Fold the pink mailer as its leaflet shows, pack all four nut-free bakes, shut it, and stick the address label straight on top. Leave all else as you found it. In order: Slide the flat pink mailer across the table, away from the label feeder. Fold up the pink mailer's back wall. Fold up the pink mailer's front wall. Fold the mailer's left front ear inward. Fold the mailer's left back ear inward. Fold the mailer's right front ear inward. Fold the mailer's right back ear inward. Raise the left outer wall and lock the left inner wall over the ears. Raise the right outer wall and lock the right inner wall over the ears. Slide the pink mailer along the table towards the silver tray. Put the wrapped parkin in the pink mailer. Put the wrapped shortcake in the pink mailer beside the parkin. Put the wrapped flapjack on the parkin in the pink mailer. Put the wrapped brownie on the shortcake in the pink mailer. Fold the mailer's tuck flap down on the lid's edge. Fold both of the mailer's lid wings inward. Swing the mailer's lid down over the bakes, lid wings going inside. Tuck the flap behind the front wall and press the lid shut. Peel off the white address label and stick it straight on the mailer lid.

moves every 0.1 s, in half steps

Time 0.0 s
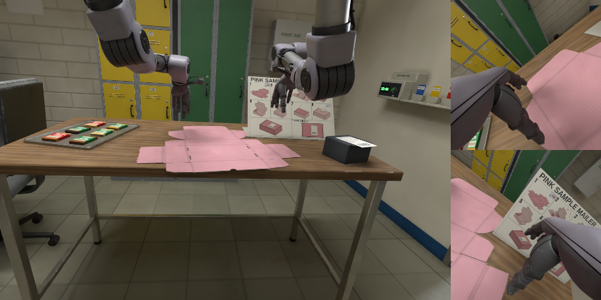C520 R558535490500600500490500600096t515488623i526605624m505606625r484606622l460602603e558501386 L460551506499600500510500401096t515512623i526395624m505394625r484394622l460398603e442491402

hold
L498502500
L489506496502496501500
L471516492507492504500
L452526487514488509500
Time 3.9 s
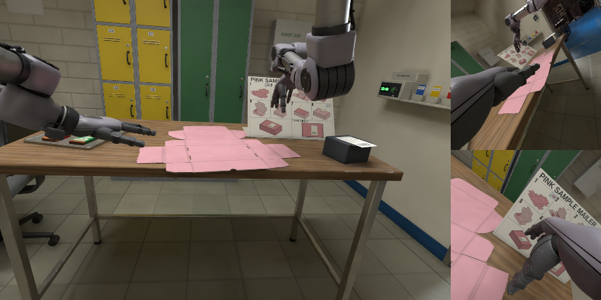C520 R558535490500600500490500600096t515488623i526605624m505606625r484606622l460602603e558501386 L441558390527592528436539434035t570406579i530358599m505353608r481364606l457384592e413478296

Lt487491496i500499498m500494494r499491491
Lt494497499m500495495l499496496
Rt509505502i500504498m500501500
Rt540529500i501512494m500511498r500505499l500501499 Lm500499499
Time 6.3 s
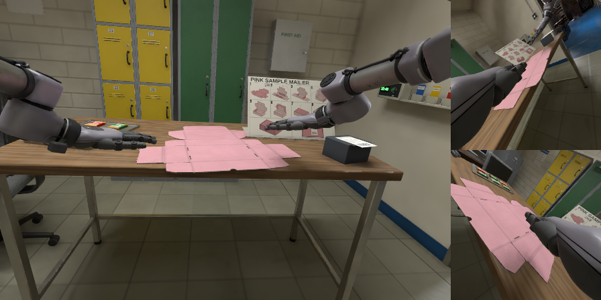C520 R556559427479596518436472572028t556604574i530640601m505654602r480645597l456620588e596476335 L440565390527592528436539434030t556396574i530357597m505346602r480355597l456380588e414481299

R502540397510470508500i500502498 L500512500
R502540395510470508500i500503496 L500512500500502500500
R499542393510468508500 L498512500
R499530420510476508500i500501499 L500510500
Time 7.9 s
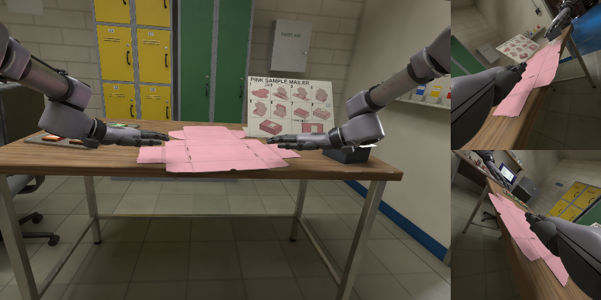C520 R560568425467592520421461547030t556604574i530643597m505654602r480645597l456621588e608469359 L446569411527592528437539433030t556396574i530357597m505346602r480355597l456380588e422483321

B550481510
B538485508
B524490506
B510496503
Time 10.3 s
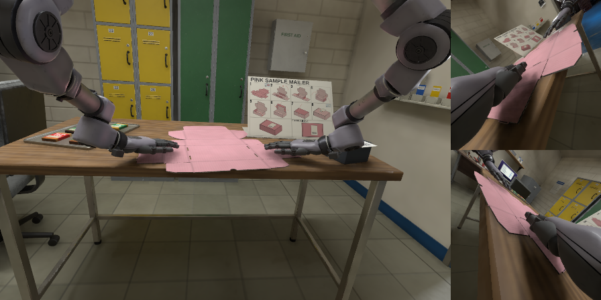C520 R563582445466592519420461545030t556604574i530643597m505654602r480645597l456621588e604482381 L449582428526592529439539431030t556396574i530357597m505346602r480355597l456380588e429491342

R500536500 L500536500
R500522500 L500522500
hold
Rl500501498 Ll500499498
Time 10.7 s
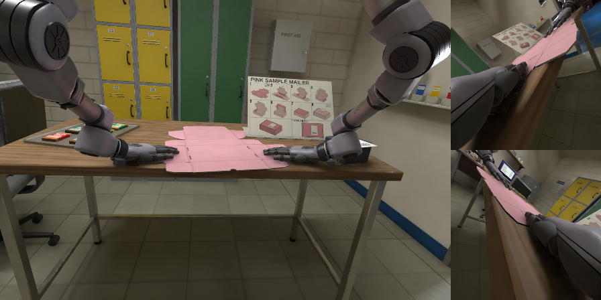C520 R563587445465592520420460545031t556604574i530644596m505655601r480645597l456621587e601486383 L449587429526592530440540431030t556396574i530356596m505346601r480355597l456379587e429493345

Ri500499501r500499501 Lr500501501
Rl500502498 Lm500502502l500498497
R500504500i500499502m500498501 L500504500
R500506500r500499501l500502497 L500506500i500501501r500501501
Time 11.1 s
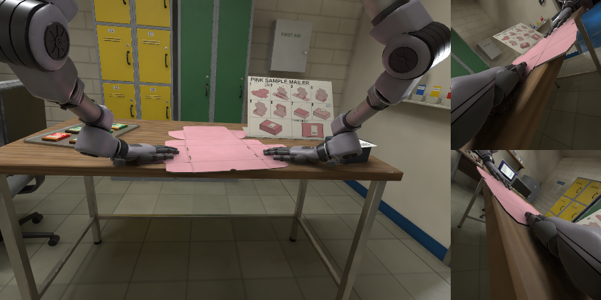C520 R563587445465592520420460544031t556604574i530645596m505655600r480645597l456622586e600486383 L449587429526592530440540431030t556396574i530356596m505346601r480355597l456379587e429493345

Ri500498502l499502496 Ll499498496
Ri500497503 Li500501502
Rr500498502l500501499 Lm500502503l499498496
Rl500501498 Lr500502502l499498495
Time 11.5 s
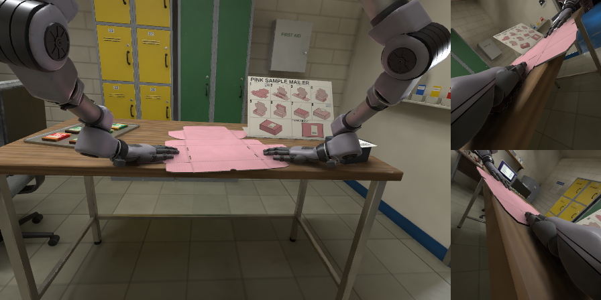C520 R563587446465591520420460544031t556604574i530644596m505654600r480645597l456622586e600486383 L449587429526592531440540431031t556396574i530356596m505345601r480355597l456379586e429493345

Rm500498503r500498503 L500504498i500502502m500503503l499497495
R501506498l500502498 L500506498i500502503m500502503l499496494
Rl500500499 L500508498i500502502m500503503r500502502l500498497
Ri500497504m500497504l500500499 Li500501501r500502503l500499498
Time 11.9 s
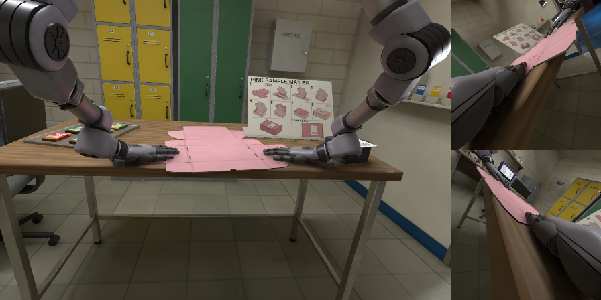C520 R563587446465591520420459544031t556604574i530644596m505655600r480646597l456622586e600486383 L449587429527591531440541431031t556396574i530356596m505345601r480355596l456377585e428493346

R502506500l500498502 Li500501500m500504504
Ri499496504m500497504r500498502l500501498 Li500502502l500499498
Rm500496504 Li500503503l500500499
Rm500496504l500502497 Lm500504505 B499501500
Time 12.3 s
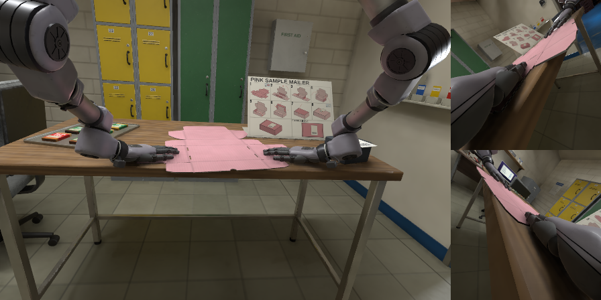C520 R563587446464591521420459544030t556604574i530644596m505654601r480645597l456621587e600487383 L449587429527591531440541431030t556396574i530356596m505346601r480355597l456379587e428494346

Rm500496504r500498502l500502497 Li500503504 B496509496
Rl500502496 Lm500504505l500499498 B491523491
Ri499496504m500496505l500502496 Ll500499497 B486536486
Ri499496504r500498502l500502496 Lr500502502l500499497 B484541485
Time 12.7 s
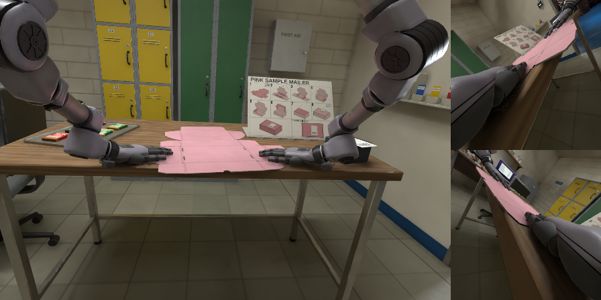C520 R555587439465591521422459547030t556604574i530643596m505654601r480645597l456621587e593487377 L441587425527591530438541433031t556396574i530356596m505345601r480355597l456379587e421494343

Ri499496505l500501498 Lm500505505l500499497 B487535487
Rl500501498 Ll500499496 B492520493
Rr500498503l500501497 Lr500503503 B493509492
Ll500499497 B484509480
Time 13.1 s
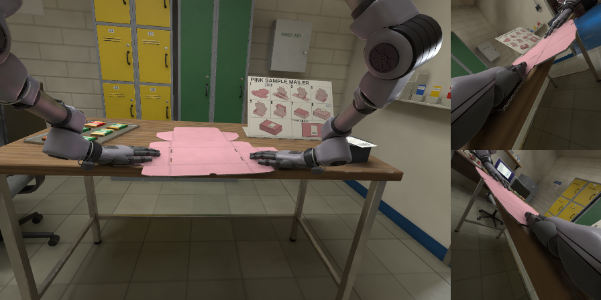C520 R548587432465591523423459549030t556604574i530643597m505654601r480645597l456621587e583487368 L434587422528591530436541435030t556396574i530356596m505346601r480355597l456378584e409494339

Li500503504m500505505l500500501 B474517466
Rl499502496 Lm500505505 B468522460
Rr500499501l500501497 Li500502503 B472520465
Rm500495505 Li500503503m500506507 B484511480
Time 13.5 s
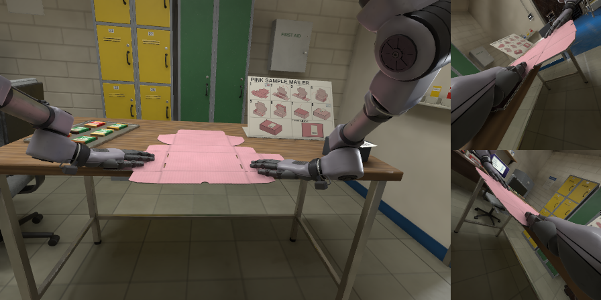C520 R545587411467591526429459557030t556604574i530643597m505654601r480645597l456621586e574487346 L431587412531591526430541441030t556396574i530356597m505346601r480355597l456378586e399494334

Rl500501497 Li499504504
Rm500495506r500498502l500501497 Lr500503504
Rm500495506r500498503l500501496 Li500503502
Rr500497503l499502495 Li500502501r500502502
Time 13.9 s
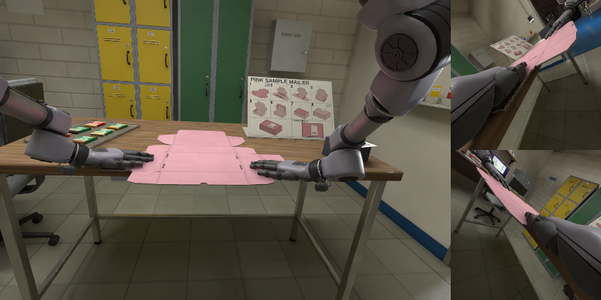C520 R546587411468591526428459556030t556604574i530644597m505654601r480645597l456622585e573487344 L431587412532591527430542442029t556396574i530358599m505348603r480356599l456378586e397493334

Rm500495505r500498502l499502495 Li500502501
Rr500496503l500500501 Li500502500m500504504r500501501
Rm500495505r500498502l500500501 Li500501499
Rm500495506l500499502 Li500501499
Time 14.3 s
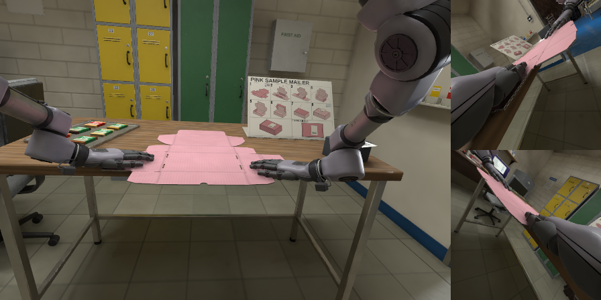C520 R546587411468591526428458556030t556604574i530644597m505654601r480645597l456623584e573487344 L431587413532591527430542442029t556396574i530357596m505347602r480356598l456378586e397493334

Rr500497503l500499502 Li500502500m500504504
Rr500497503 Li500502500
R500492500500500500500m500495505 L500492502500500500500m500504505
R495476497502498501500r500497504 L496476507501502498500i500501500
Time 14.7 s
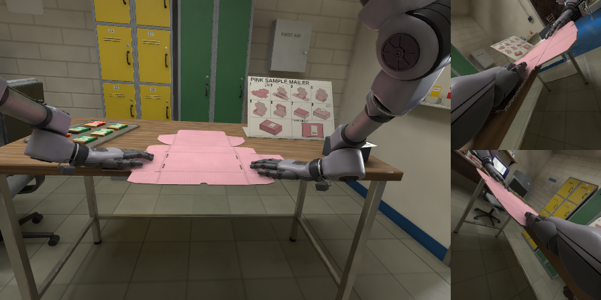C520 R546586411467590527428457555027t556604574i530641600m505651605r480643599l456622585e573486344 L431586413533590528430543443027t556396574i530359596m505349605r480357599l456378586e396493334

R486464493500494500500m500496504r500500501 L488466519501506498500i500499501r500501500
R471468490500488498500i500502498m500502498r500502498 L477468540501512498500m500498498r500499498
R454478488500480498500i500503496m500504496 L466476566501520498500m500497496r500498498
R437490484500474498500i500503496 L454486593501526498500i500501503m500497496
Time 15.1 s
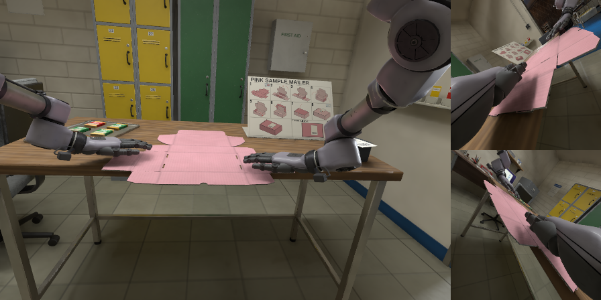C520 R538580409465591523423458547028t556604574i530641599m505652604r480644598l456622586e574483340 L426580423537589525425545451028t556396574i530358597m505348604r480356598l456378586e390494338

R427496480497472497500i500502498r500501499 L447492607501530498500i500500501
R423500477497470497500m500501499 L446496611501532498500i500499500m500499499
R423500477497470497500 L446496611501534498500
R423500479499468496500 L446496611501534498500
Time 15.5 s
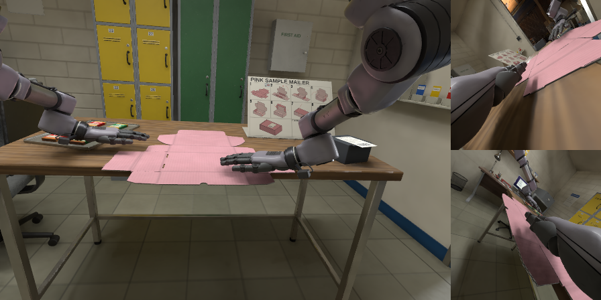C520 R523580404463592515413461530030t556604574i530643597m505654602r480645598l456622586e563488336 L415579445544588517417547470030t556396574i530357597m505347602r480355598l456378586e382501364

R427502480499470496500 L450496609501532498500
R434506483497474497500 L455498597502526500500
R449512485500480498500 L465498578502522500500
R467518491502486500500 L479498548500514500500
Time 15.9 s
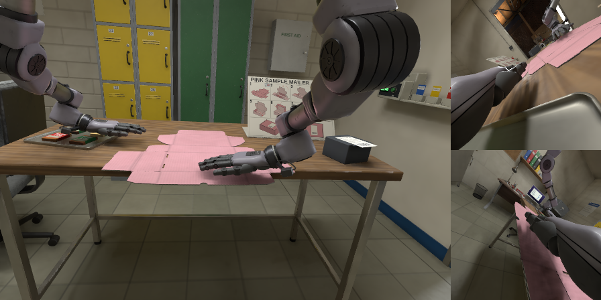C520 R510582400463593508408463515030t556604574i530643597m505654602r480645598l456622586e549493335 L407578463548587510414549486030t556396574i530357597m505347602r480355598l456378586e382501394

R483522496506492501500 L490498525500508500500
R492522502511496502500 L496502507
R499518502515500501500
R499514504517500502500
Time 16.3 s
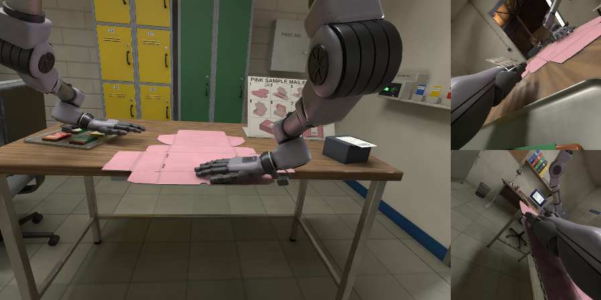C520 R509586401463592515408461509030t556604574i530643597m505654602r480645598l456622586e545496337 L406578465548587509413549488030t556396574i530357597m505347602r480355598l456378586e383500401

R499512504517500502500
R499512506519500502500i500500499
R500512508519500502500
R500512508519500502500i500499501
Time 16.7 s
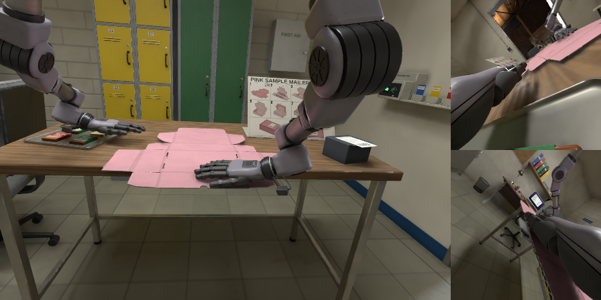C520 R508588403461588527409458504030t556604574i530644596m505654602r480645598l456622586e546496338 L406578465548587509413548488030t556396574i530357597m505347602r480355598l456378586e383500401

R500512508517500502500
R500512508519500502500
R500510508517500502500t499501500
R499506504
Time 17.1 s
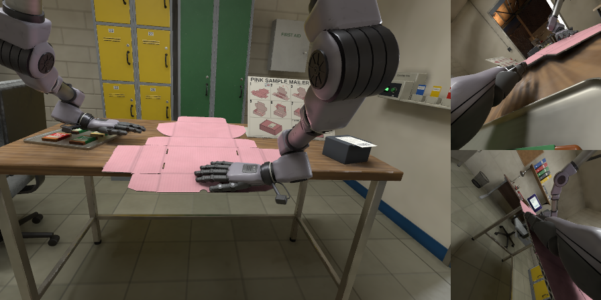C520 R508590404459584537410457499030t556604574i530644596m505654602r480645598l456622586e547497339 L406578465548587509413548488030t556396574i530357597m505347602r480355598l456378586e383500401

Ri500498502
Rt501500500
hold
R500502500i500498502
R500506500i500498503
R500508500t499500500
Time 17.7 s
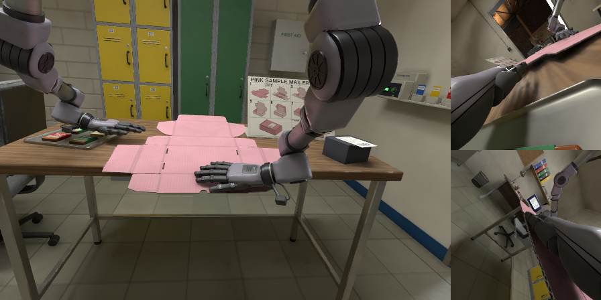C520 R508590404459584537410457499030t556604574i530644596m505654602r480645598l456622586e546497340 L406578465548587509413549488030t556396574i530357597m505347602r480355598l456378586e383500401

R500510502m500501499
R500508500
R500506500i500499502m500499500
Rm500499500
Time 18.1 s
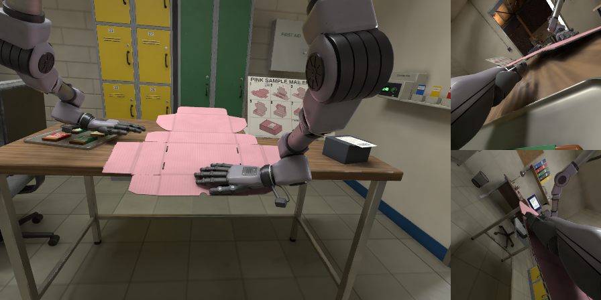C520 R508592405459583537410456499030t555604574i530644597m505655601r480645597l456622586e546498341 L406578465548587509413549488030t556396574i530357597m505347602r480355598l456378586e383500401

Ri500499501m500499501
hold
Rm500499502
R500504500m500498502
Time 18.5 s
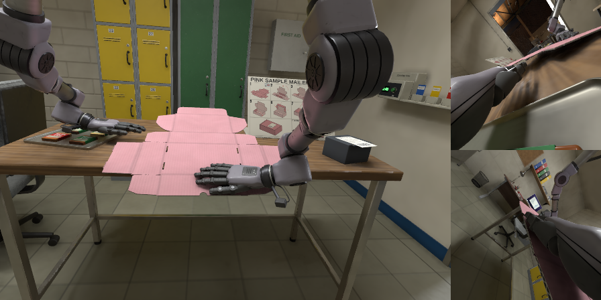C520 R508592405459583537410456499030t555604574i530644596m505655601r480645597l456622586e546498341 L406578465548587509413549488030t556396574i530357597m505347602r480355598l456378586e383500401

Ri500498502
R500506500
Ri500498502m500498502
Rm500498503
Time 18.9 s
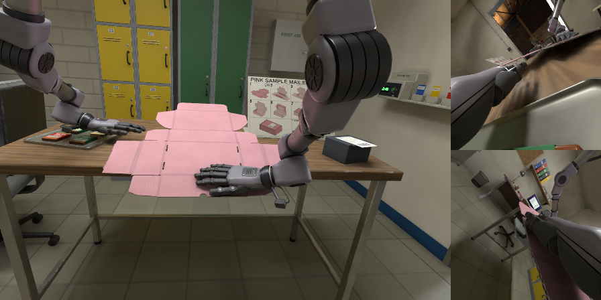C520 R508592405459583537410456499030t555604574i530643597m505654601r480645597l456622586e546498341 L406578465548587509413549488030t556396574i530357597m505347602r480355598l456378586e383500401

hold
Rr500499501
hold
Rm500498502 L512502505498500500500
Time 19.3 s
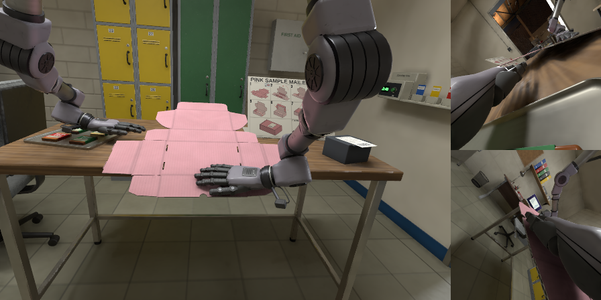C520 R508592405459583537410456499030t555604574i530643597m505654601r480645597l456622586e546498341 L406579465548587509413548488030t556396574i530357597m505347602r480355598l456378586e383500401

Rr500499501 L544508514496502501500
Ri500499501 L575512521496502501500
Rm500497503 L587510520
L582504515499500502500
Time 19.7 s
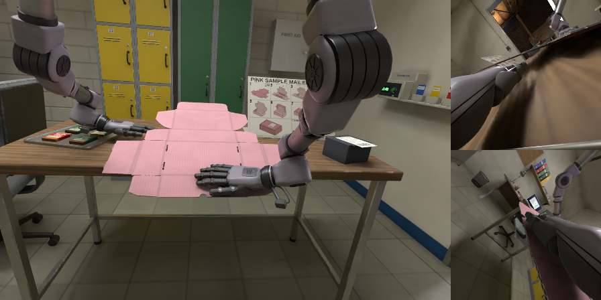C520 R508592405459583537410456499029t555604574i530642598m505654601r480645597l456622586e546498341 L421580468547588507413548487030t556396574i530357597m505347602r480355598l456378586e391502403

L583502511
L584500509
Ri500501500r500499501 L582498509
L580496508
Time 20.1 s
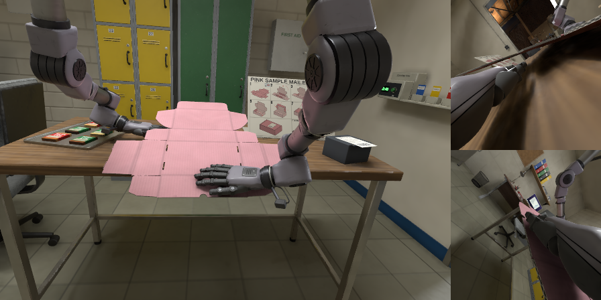C520 R508592405459583537410456499030t555604574i530643597m505654601r480645597l456622586e546498341 L438580470546588506413547487030t556396574i530357597m505347602r480355598l456378586e402505401

L576496507
R500502500 L561494504
R500498500i500497503r500499502 L541488500
R498492500500502498500m500497504 L524484498
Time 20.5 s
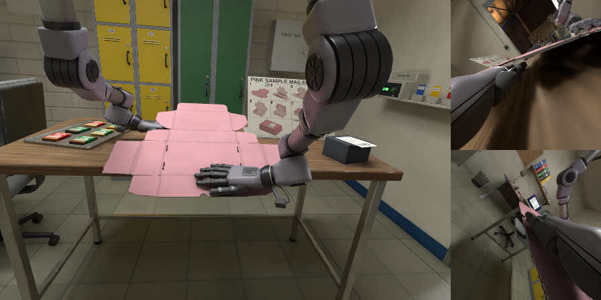C520 R508592405459583537410456499029t555604574i530642599m505653602r480645598l456622586e546498341 L449579471546588506413547487030t556396574i530357597m505347602r480355598l456378586e410507400

R497482503i500498502 L509488496
R492472508500506500500i500501498r500500499 L501492498
R480464519498512500500i500502497m500501499
R466462531494522501500m500502497
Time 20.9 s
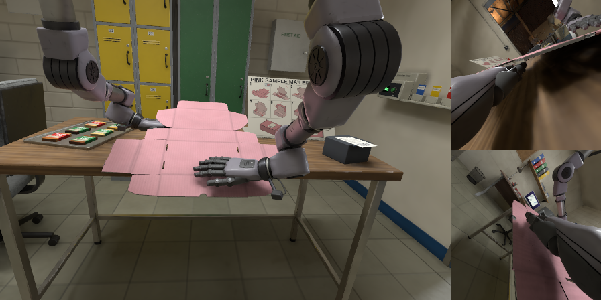C520 R506586407462584538410457505028t555604574i530642597m505652604r480644598l456622586e545496337 L450577470547588506413547487030t556396574i530357597m505347602r480355598l456378586e411507398

R450464547495530503500
R445470552495534503500
R449478553495532503500m500501499
R459490545494528501500
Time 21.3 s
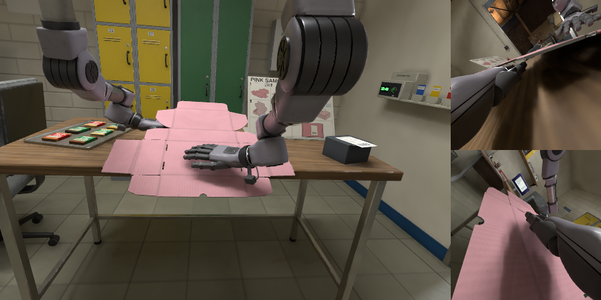C520 R495580418469585542415455527029t555604574i530643597m505653602r480644597l456622586e533496333 L450577471547588506413547487030t556396574i530357597m505347602r480355598l456378586e411507398

R474504531494518501500
R485514516492508500500 L500502500
R498516507489502498500 L502506501
R499512502487502497500 L500506502
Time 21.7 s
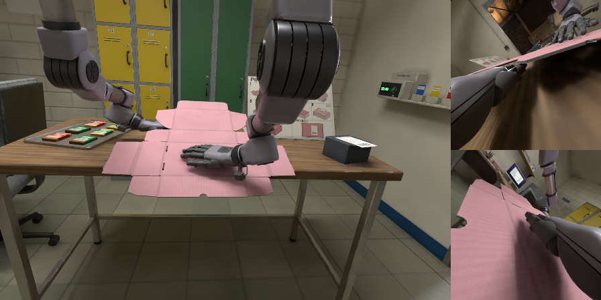C520 R493583421472588538416458535030t555604574i530643597m505655600r480645597l456622586e526497335 L450578471547588506413547487030t556396574i530357597m505347602r480355598l456378586e411507398

R499508496483500498500m500499501r500499501 L500506502
R499508494483500498500i500499501r500499502 L500508500
R501508496483500496500m500498503 L500508500
R502510493481500496500i500499502m500497504 L500508500
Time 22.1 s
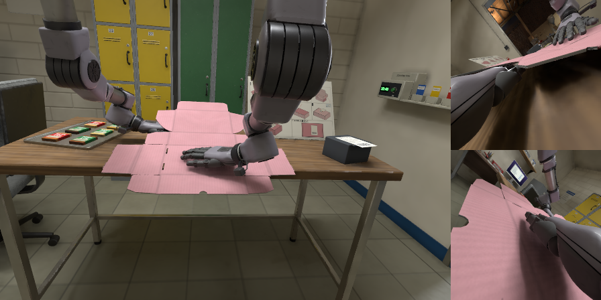C520 R493584419472592529416462539031t555604574i530643596m505656599r480647595l456622586e524497336 L450580471547588506413547487030t556396574i530357597m505347602r480355598l456378586e411507400

R501510494480500494500 L500508498
R501512494480500494500i500499502m500497504 L500508498500500502500
R500512492480500494500m500496505r500496505 L499508496
R500514492482500494500i500499501l500501499 L499508496
